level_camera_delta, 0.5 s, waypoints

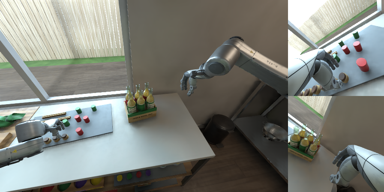R 226 355 462, 0 100 0, -17 0 99, 35, tips 14 25 134, 26 76 136, 7 77 135, -11 44 71. L -512 611 371, -1 100 3, 41 3 -91, 43, tips 14 -21 134, 26 -80 136, 7 -80 136, -11 -44 71. Base. Camera 1487, 0 65 76, 100 0 0

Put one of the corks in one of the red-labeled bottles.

R500500500500500500501t500500500m500501500r500500500 L500532500500500500482t501492500i500511500m500511500r500500500 B500500500
